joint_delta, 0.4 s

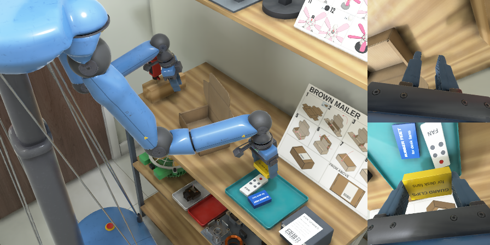R joints 21 19 84 4 -94 -24, 558 -384 118, 18 0 -98, -7 100 -1, 74. L joints -9 3 110 -1 -98 -27, 495 156 146, 26 -3 -97, 57 81 13, 28. Torso joints 769. Base. Camera -145 -1256 1282, 32 69 -65, 89 -46 -5

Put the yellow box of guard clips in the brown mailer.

R387375669473459644496
